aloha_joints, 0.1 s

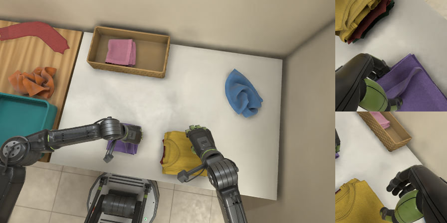R joints 77 76 -64 103 92 -67 3, 481 -349 187, -4 7 -100, 91 41 -1, 32, tips 15 23 125, 21 71 125, 4 71 125, -13 71 122, -28 73 109. L joints 81 2 -90 72 87 -74 -23, 458 -77 36, 1 39 -92, 3 92 39, 37, tips 15 -21 124, 21 -73 126, 4 -73 125, -12 -73 121, -27 -75 109. Torso joints 349. Base. Camera 448 -264 897, 19 3 -98, 16 -99 0
[1.410, 0.041, -1.570, 1.257, 1.516, -1.287, -0.400, 0.38, 0.015, -0.021, 0.124, 0.021, -0.073, 0.126, 0.004, -0.073, 0.125, -0.012, -0.073, 0.121, -0.027, -0.075, 0.109, 1.344, 1.331, -1.121, 1.797, 1.614, -1.163, 0.047, 0.34, 0.015, 0.023, 0.125, 0.021, 0.071, 0.125, 0.004, 0.071, 0.125, -0.013, 0.071, 0.122, -0.028, 0.073, 0.109, 0.349, 0.000, 0.000, 0.000]

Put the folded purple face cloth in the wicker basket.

[1.380, 0.086, -1.537, 1.300, 1.519, -1.228, -0.416, 0.38, 0.015, -0.021, 0.125, 0.021, -0.073, 0.126, 0.004, -0.073, 0.125, -0.012, -0.073, 0.121, -0.027, -0.075, 0.109, 1.344, 1.331, -1.121, 1.797, 1.614, -1.163, 0.047, 0.34, 0.015, 0.023, 0.125, 0.021, 0.071, 0.125, 0.004, 0.071, 0.125, -0.013, 0.070, 0.122, -0.028, 0.073, 0.109, 0.349, 0.000, 0.000, 0.000]
